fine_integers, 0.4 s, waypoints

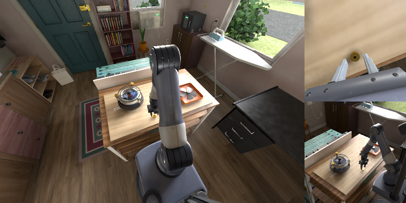R 414 -59 58, 0 0 -100, -17 -99 0, 45. Base. Head -22 52. Camera 11 125 797, 57 -23 -79, -37 -93 0
41405,-5915,5761,31257,-2646,-18,4481,0,0,0,-3828,9069

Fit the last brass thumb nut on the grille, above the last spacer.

41351,-5834,2864,31335,-2655,12,4481,0,-4,0,-3799,9041
